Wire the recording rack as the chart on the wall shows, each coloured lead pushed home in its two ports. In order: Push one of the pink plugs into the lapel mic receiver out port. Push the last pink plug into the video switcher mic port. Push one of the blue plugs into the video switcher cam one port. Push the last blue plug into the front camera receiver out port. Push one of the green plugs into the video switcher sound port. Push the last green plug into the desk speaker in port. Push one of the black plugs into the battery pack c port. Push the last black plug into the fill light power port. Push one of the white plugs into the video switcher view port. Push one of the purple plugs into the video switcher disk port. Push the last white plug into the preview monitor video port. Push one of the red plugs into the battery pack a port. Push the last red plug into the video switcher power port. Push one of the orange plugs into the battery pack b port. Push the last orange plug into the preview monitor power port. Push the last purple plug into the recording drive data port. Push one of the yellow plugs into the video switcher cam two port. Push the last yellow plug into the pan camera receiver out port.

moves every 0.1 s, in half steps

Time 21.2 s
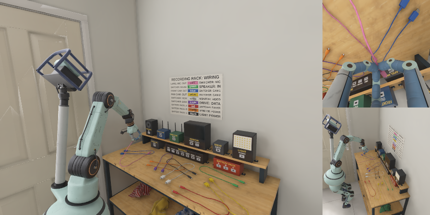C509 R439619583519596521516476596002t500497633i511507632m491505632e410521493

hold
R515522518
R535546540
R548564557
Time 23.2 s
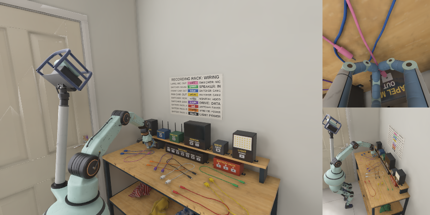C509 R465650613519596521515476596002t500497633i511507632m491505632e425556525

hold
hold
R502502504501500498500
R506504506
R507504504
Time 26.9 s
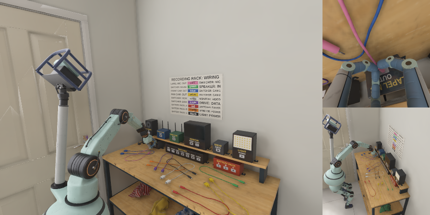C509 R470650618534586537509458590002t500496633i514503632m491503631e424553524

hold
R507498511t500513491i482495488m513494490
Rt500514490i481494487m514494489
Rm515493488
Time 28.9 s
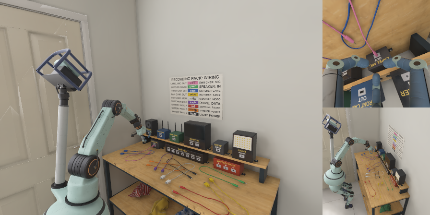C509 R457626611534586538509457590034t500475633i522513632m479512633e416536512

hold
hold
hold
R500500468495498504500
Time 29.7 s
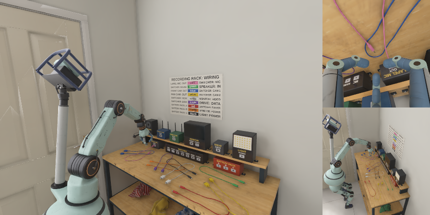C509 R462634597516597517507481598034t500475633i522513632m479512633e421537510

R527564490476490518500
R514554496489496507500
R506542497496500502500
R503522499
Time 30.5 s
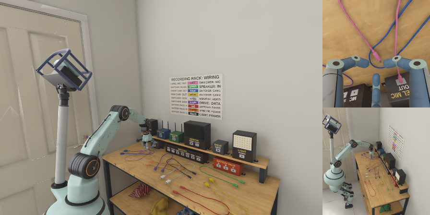C509 R464645596509599509505491599034t500474633i522513632m479512633e426546517

R504532498479498520500
R504538500485500514500
R503536499
R499528497
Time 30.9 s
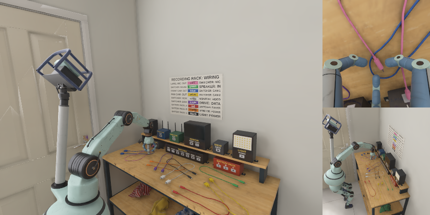C509 R465653595500600500505500600042t500471633i525515632m475514633e430556522

R498522499
R500518500
R500512500
R500506500
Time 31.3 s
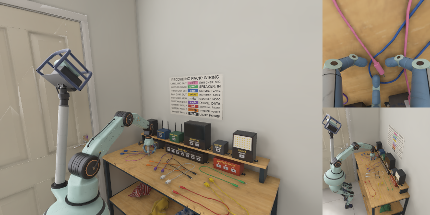C509 R464656595500600500505500600042t500470633i526515632m475514633e431558523

hold
hold
Rt500506500i496498500m504498500
hold
Ri496498500m504498500
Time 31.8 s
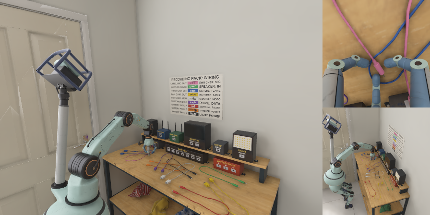C509 R464657595500600500505500600034t500476632i523513632m478513632e431558523

Rt500503500i496498500m504498500
Ri496498500m504498500
Rt500502500i496498500m504498500
Rt500503500i496498500m504498500
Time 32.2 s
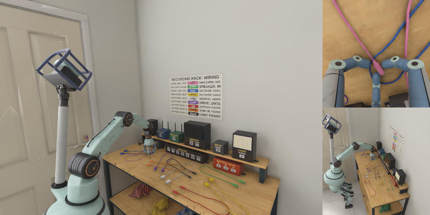C509 R464657595500600500505500600026t500478632i518511632m482511632e431558523

Rt500503500i496498500m504497500
Rt500504500i496498500m504497500
Rt500504500i496498500m504497500
Rt500504500i496497500m504498500
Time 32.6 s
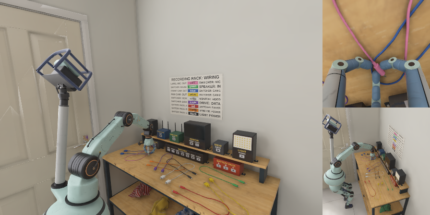C509 R464657595500600500505500600017t500482632i514509632m486507632e431558523

Rt500504500i501500500m504498500
Rt500504500m500501500
Rt500501499i498499499m502499499
R500502500t500502498i493496497m505498497
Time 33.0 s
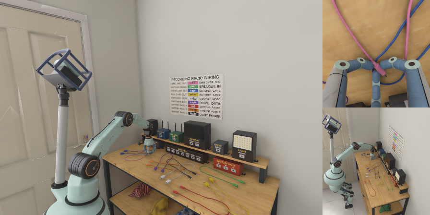C509 R464657595500600500505500600015t500485632i515509632m488507632e431558523

Rt500502497i492495496m506497496
R504498498t500503498
R510492494
R519488488
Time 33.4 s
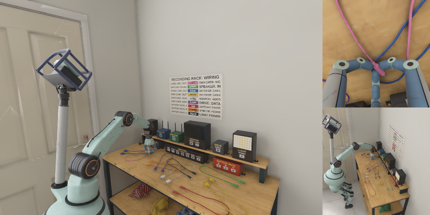C509 R466656594500600500505500600012t500485632i514507632m489505631e431558523

R527490481t500502499i494497498m504499499
R533494478
R539498476i495498498
R538502478
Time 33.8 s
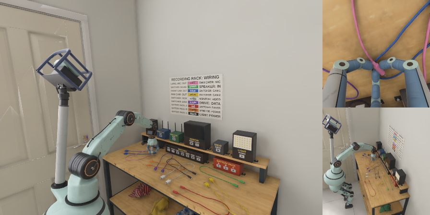C509 R474655589500600500505500600012t500485632i514507633m489505632e434556520

R535504479i494497497
R526506483
R519510488
R511510493
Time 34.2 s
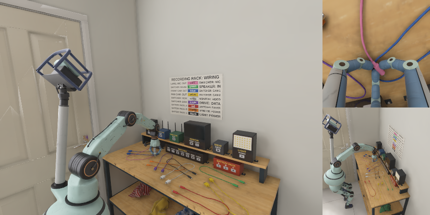C509 R479656586500600500505500600012t500485632i514507633m489505632e437557519

hold
hold
Rt500503499
hold
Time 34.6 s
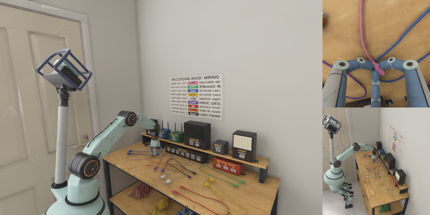C509 R479656585500600500505500600012t500485632i514507633m489505632e437557519

hold
Rt500497499i500501498m498503499
Rt500489501i508505499m490508500
Rt500486501i512507500m486510501
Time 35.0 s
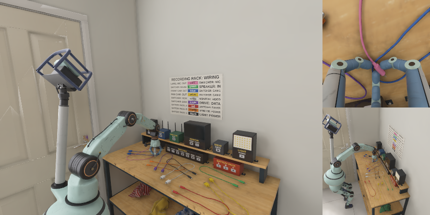C509 R479657585500600500505500600023t500479632i517510632m485509631e437557519

Rt500488501i511506500m486509501
Rt500491501m489507501
Rt500494501m492505500
Rt500495501i501501500
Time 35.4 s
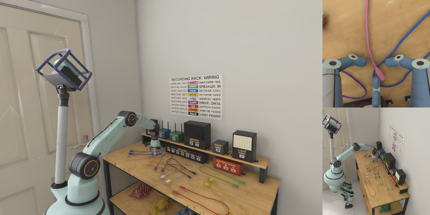C509 R479656585500600500505500600046t500469633i526515632m472517632e437557519

Rt500497500
Rm499500501
Rt500499500m500499501
Rt500501500m501499501
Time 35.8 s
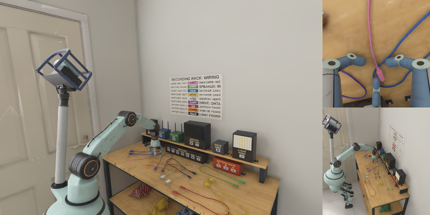C509 R479656585500600500505500600048t500467633i526515632m471517632e437557519

Rt500503500m502498501
Rt500501500m501499500
Rt500502500i497498499m504497499
Rt500503499i494497497m507496497
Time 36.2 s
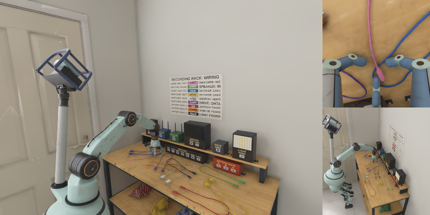C509 R479657585500600500505500600044t500469633i525514632m473516632e437557519

hold
Rt500503498i496498498
Rt500499500i504502502m498501502
Rt500499501
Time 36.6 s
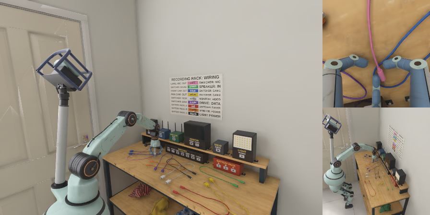C509 R479657585500600500505500600038t500471631i522513631m477513631e437557519

R500498500
Rm497502502
R500498500
R500494500i501500501m498501501
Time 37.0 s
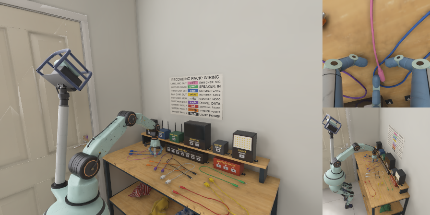C509 R479656585500600500505500600042t500471633i525515632m475515633e437557518

R500488500
R502478501
R499466502504502498500
R498452503515508486500
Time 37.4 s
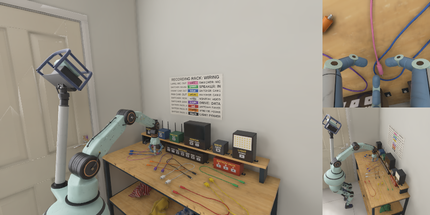C509 R479650586503600503506497600043t500471633i526515633m474515633e436554517

R496452502518510480500
R496472500511504488500
R499492502
hold
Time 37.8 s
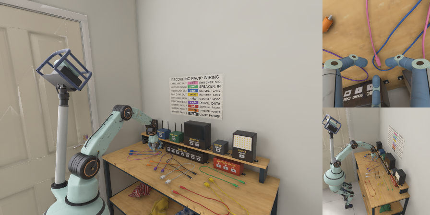C509 R479645587511599510509489599043t500471633i526515633m474515633e432545512

hold
Rt500501499i499500499m501499499
Rt500504499i496498498m504497498
Rt500501500i499500500m501499500
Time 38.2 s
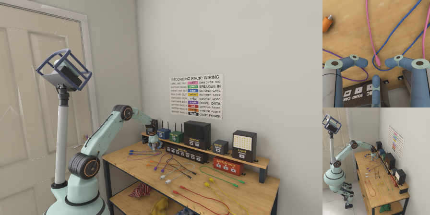C509 R479645586511599510509489599039t500473632i524514632m476514632e432545513

Rt500502500i497498499m503498499
Rt500501501i499499501m501500501
Rt500501500i498499500m502499500
Rt500501501i499500501
Rt500501499i498499499m502499499
Rt500501500i499500500m501500500
Rt500501499i498499499m502499499
Rt500500501i500500501m500500501
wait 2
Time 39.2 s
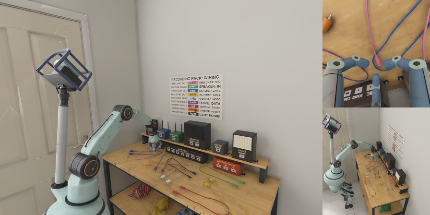C509 R479645586511599510509489599034t500475633i521513633m479512633e432545513

R488504489490536513500
R479504481483564525500
R486502488487544518500
R496502495494516506500
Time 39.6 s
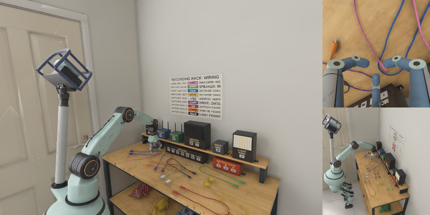C509 R476646583500600500540500592034t500475633i521513633m478512633e434549515

R498500499
hold
R497504498t500501500i499499500m501500500
R487522486t500503498i496498498m504498498
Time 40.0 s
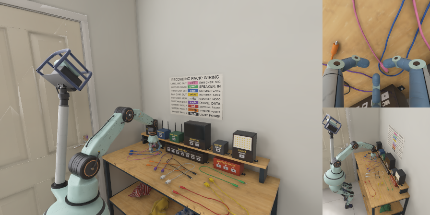C509 R475647583500600500540500592033t500475633i521512633m479512633e434549515

R479540476t500500499i500499500m501500500
R484540484t500502499i497498499m503498499
R494534494t500499501i501500501m499500501
R498526499t500502500i497499499m502498499
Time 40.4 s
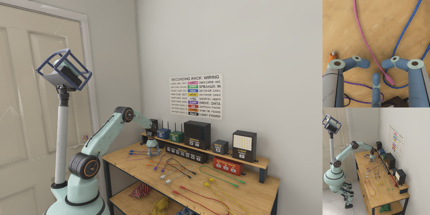C509 R472655580500600500540500592029t500476632i519511632m481511632e434549515

R500516500t500501501i501501501m499500501
R500510500
R500508500
hold
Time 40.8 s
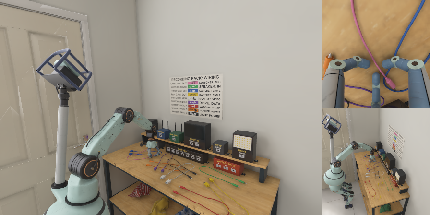C509 R472657580500600500540500592028t500478633i519511632m481511633e434550516

hold
Rt500505500i496498500m504498500
hold
Ri496497500m504498500
Rt500503500i496498500m504498500
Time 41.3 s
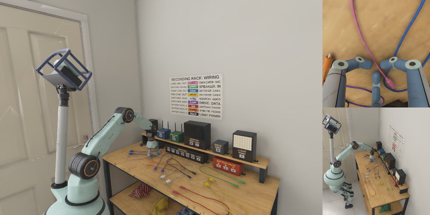C509 R472657580500600500540500592019t500482632i515509632m484509632e434550516

Rt500503500i496498500m504498500
Rt500503500i496498500m504498500
Rt500504500i496498500m504498500
Rt500504500i496498500m504498500
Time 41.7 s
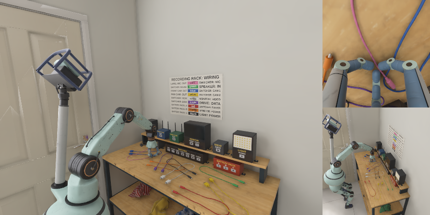C509 R472657580500600500540500592010t500487632i511507632m489506632e434550516

Rt500504500i496498500m504498500
Rt500504500i496498500m504498500
Rt500504500i496498500m504498500
Rt500504500i496497500m504497500
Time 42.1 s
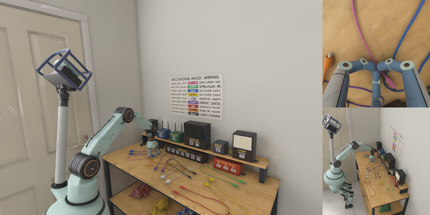C509 R472656580500600500540500592004t500490633i509505633m491505633e434550515

Rt500505500i495497500m505497500
Rt500501499m501500499
Rt500503498i496497497m505497497
Rt500507495i491495493m509495493
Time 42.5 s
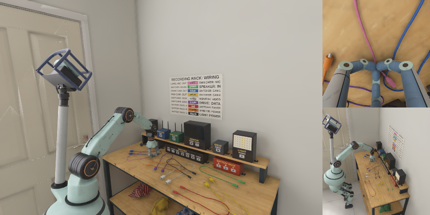C509 R472656580500600500540500592002t500491633i508504634m491505634e434550515

R501506498t500510493i488493490m513493490
Ri487493490m513493490
R500498500
R500488500
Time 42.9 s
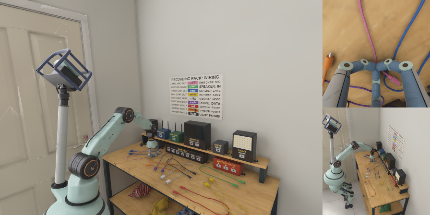C509 R472656580500600500540500592001t500492633i507504633m492504633e434550515

R495470497
R488452493
R480442486
R474440481
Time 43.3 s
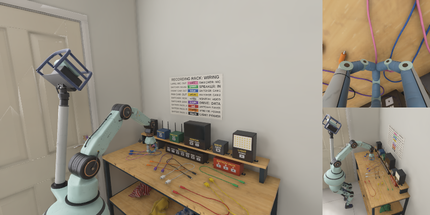C509 R469645578501600500540500592001t500492633i507504633m492504633e431543512

R478448474
R489464466
R492496466
R485534471
